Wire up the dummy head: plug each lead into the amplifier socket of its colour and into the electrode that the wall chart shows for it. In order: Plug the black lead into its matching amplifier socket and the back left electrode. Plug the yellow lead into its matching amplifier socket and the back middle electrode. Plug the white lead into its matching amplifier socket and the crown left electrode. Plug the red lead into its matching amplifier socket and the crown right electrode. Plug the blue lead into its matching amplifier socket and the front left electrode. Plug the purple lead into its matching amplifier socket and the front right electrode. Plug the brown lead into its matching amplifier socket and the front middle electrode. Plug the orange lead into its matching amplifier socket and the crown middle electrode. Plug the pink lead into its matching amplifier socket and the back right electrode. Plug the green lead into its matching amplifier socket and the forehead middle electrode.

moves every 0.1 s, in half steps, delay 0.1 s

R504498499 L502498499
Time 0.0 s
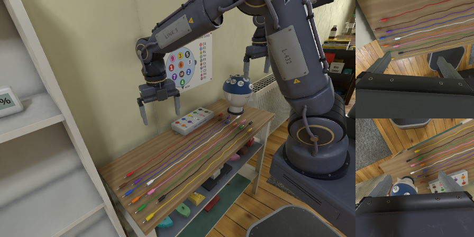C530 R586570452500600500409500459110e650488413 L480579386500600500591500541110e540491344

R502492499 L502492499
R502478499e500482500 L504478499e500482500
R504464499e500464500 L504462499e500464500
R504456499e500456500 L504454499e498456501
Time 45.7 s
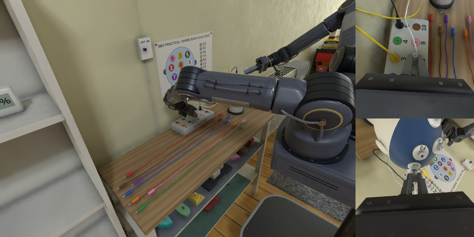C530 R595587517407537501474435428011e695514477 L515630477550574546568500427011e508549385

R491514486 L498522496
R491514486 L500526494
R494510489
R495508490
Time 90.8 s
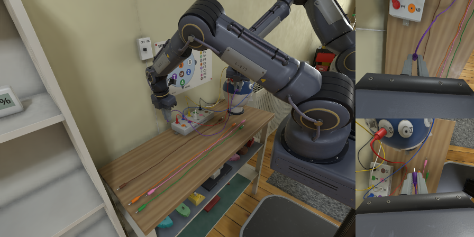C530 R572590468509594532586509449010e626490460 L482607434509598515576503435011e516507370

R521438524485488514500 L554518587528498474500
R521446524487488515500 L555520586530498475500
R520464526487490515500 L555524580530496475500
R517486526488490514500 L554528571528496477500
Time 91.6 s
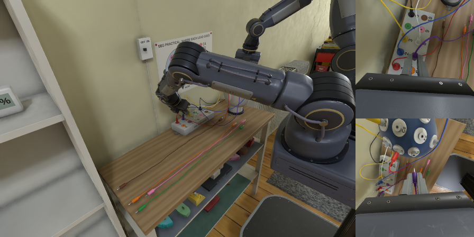C530 R579580479487598514590518460010e654483461 L504619466538577551580500439011e507530374

R508524518499498502500 L515532513505500497500
R507512514 L507522504
R503504505 L504510498
hold
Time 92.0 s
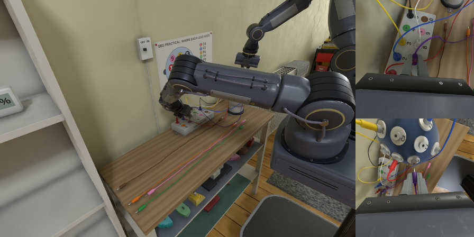C530 R580585483486598513590518460010e654485464 L506626468540574553580500439011e505538375

R501500498
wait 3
L500498497
hold
hold
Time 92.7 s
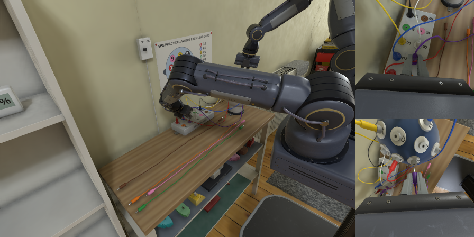C530 R580585483486598513590518460010e654486464 L506626468540575553580500439011e505539375

hold
R503500503 L498504499
R505504504 L498508499
R505508507 L501512498
R505510510 L501514498
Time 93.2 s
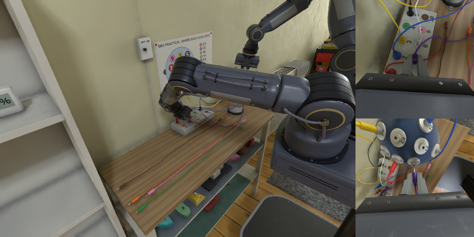C530 R580586484486598513590518460010e654486464 L506627468540575553580500439011e505540375

R504510511 L501514498
R503506508 L500512500501498498500
hold
hold
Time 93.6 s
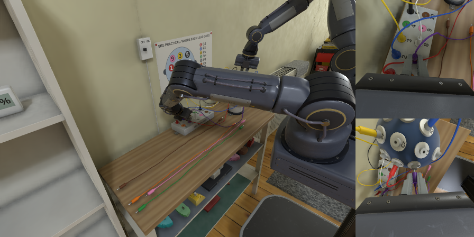C530 R581587486485598513590518461010e654487465 L506630468541574554580500440011e505542376

hold
hold
R503506503 L501504498
R505508507 L501508498
R505510510 L501514498
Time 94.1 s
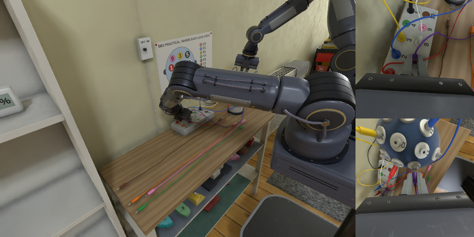C530 R581588486485598513590519461010e654487466 L506630468541574554580500440011e505543376

R505512512 L500518497
R507512514 L500520497
R505512515 L500522497497500503500
R506508511 L500516497
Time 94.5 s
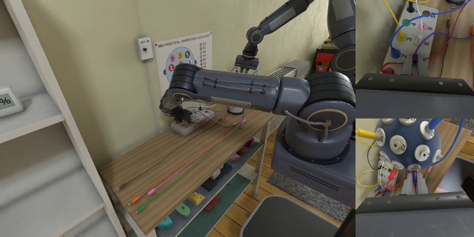C530 R581589487485598512590519461010e654488467 L506632468541573555580500440011e504545376

L500514497
R503502503 L501508498
R501498498 L501500498
R503498497501502498500 L501498498
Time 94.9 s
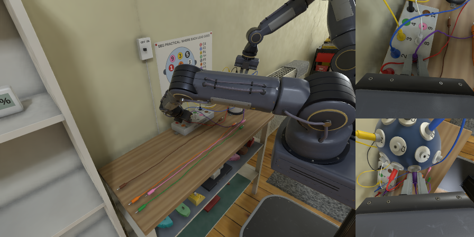C530 R581589488485598512590518461010e654488467 L506632468541573555580500440011e504545376

R503498497
hold
hold
R503498497500500500510 L501498498499500502510
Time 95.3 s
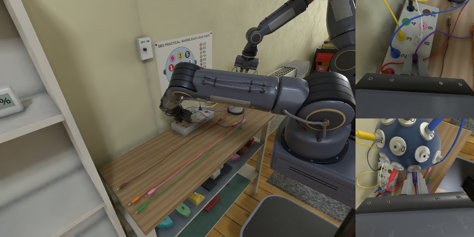C530 R581589488486598513590518460010e654488466 L506632468540574554580500440011e504544376

R503498497500500500508 L501498498500500500507
L501498498500500500500
hold
hold
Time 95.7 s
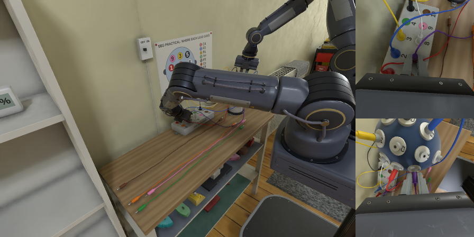C530 R581589487486598513590518460019e654487466 L506632468540574554580500440014e504544376

hold
R500494497 L500494497
R500484494 L497484492
R502470489 L489468482499500502500
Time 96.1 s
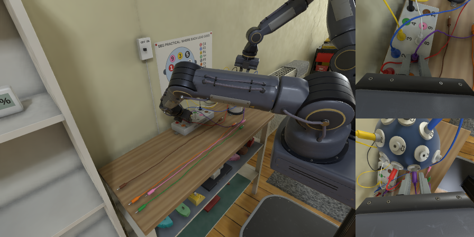C530 R581588487486598512590518460018e654487466 L506631468540574554580500440018e505543376

R502454483501500498500 L481452473497500503500
R501444477503502497500 L473446461493502508500
R498442475505504494500 L468452451487502512500
R491448471509508489500 L462460446479502518500
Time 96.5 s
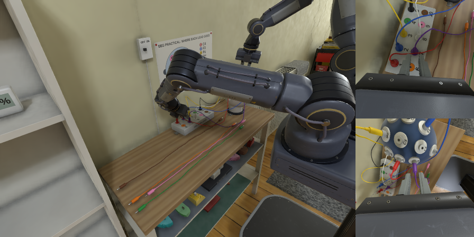C530 R581578483488598514590517459018e656484461 L501621461537578550580501439018e505534371

R483454464512510486500 L456468438475504523500
R478470462513510485500 L453478432473504524500
R472488459514512483500 L450486427470504525500
R467508458516514482500 L448490426470504525500
